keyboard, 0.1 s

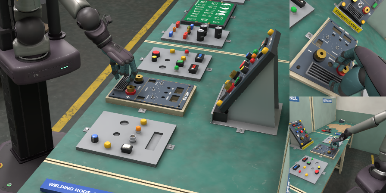R -72 804 1483, 1 100 2, 94 0 -35, 30, tips 15 24 124, 24 69 125, 6 69 125, -10 40 66, -21 40 59. Base. Camera 870, 0 51 86, 100 0 0

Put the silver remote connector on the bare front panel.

> d3 s22 e3 x3 thumb 0 -3 0 index 0 1 0 middle 0 1 0 ring 0 1 0 little 0 0 1
